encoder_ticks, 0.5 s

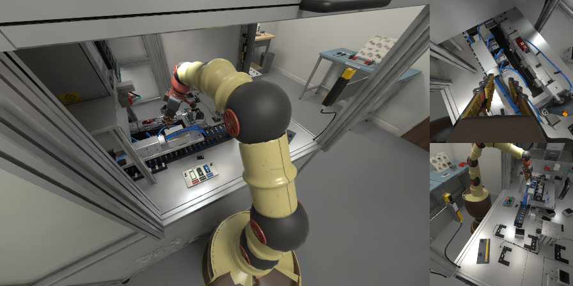R joints -1 6 20 81 29 61 -73, 662 128 310, 22 42 -88, 88 -47 0, 36. Torso joints 167. Base. Camera 47 158 795, 59 -29 -75, -44 -90 0
2037,2116,2279,2973,2373,2743,1222,36,167,0,0,2048

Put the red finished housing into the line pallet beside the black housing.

2004,2389,2177,2669,2360,2953,1108,36,167,0,0,2048
